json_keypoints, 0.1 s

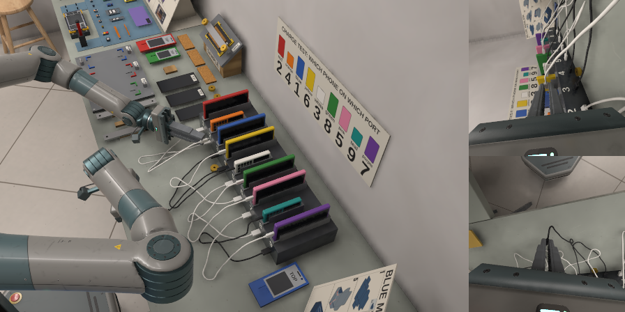R 475 -114 102, 25 -9 -97, 33 94 0, 7. L 715 121 110, 65 -76 0, 0 0 -100, 11. Base. Camera 435 -801 1122, 26 60 -75, 92 -40 0
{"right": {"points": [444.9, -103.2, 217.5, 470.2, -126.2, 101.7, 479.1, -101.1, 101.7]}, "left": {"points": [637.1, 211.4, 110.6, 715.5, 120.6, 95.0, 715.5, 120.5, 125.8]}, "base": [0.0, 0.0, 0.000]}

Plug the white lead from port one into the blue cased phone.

{"right": {"points": [444.7, -103.4, 217.6, 471.0, -123.2, 101.8, 477.7, -104.4, 101.8]}, "left": {"points": [654.4, 211.5, 108.1, 732.9, 120.8, 98.0, 732.9, 120.8, 118.0]}, "base": [0.2, 0.0, 0.000]}
